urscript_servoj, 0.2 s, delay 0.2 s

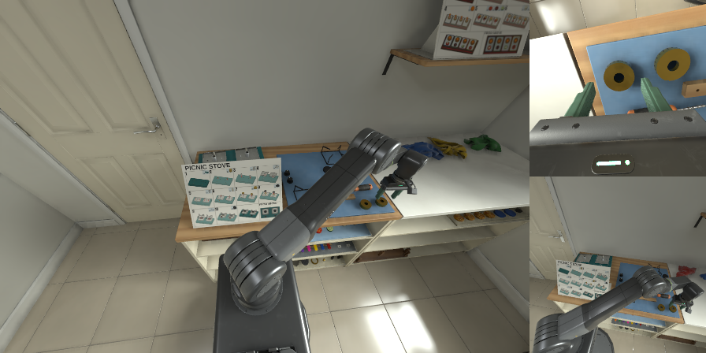R joints 59 75 34 0 71 -54, 377 -659 66, 0 0 -100, 8 100 0, 68. Torso joints 536. Base. Head -6 46. Camera -89 -13 758, 69 -7 -72, -11 -99 0
servoj([1.0332, 1.3052, 0.6012, -0.0013, 1.2307, -0.9498])
rq_move(98)
set_torso([0.536])
set_base([0.000, 0.000, 0.0000])
set_head([-0.1079, 0.8017])

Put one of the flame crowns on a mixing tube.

servoj([1.0323, 1.3135, 0.6126, -0.0012, 1.2112, -0.9489])
set_base([0.000, 0.000, -0.0002])
